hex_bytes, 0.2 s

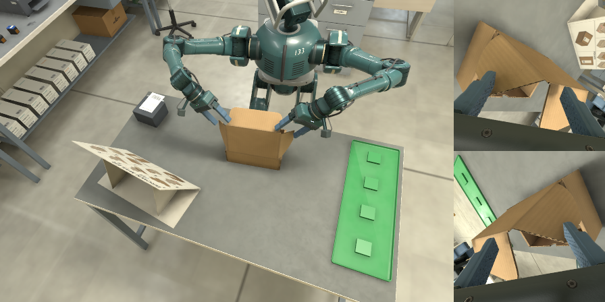R -101 831 701, 59 75 -30, -60 66 45, 85. L 141 833 634, -65 76 2, -76 -65 -9, 85. Base. Camera 1059, -8 83 56, 100 9 0

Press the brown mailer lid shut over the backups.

78A7738B48008008003947838828AD7FE8057E43A8800800800
